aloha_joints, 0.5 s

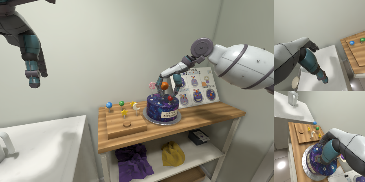R joints -19 88 81 113 103 -76 -6, 594 -486 184, 1 0 -100, 87 49 1, 39, tips 21 29 153, 30 87 154, 5 88 155. L joints 150 33 -78 106 81 -98 72, 694 13 323, 0 0 -100, -100 0 0, 119, tips 21 14 152, 30 -130 154, 6 -130 154. Torso joints 288. Camera 252 -53 398, 77 -53 -35, -57 -82 0
[2.621, 0.570, -1.353, 1.857, 1.420, -1.715, 1.256, 1.00, 0.021, 0.014, 0.152, 0.030, -0.130, 0.154, 0.006, -0.130, 0.154, -0.338, 1.545, 1.405, 1.972, 1.802, -1.331, -0.098, 0.33, 0.021, 0.029, 0.153, 0.030, 0.087, 0.154, 0.005, 0.088, 0.155, 0.288]

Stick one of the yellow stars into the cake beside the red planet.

[2.612, 0.568, -1.345, 1.858, 1.414, -1.721, 1.256, 1.00, 0.021, 0.014, 0.152, 0.030, -0.130, 0.154, 0.006, -0.130, 0.154, -0.469, 1.697, 1.479, 2.182, 1.478, -1.310, 0.604, 0.33, 0.021, 0.028, 0.153, 0.030, 0.087, 0.154, 0.005, 0.089, 0.154, 0.289]
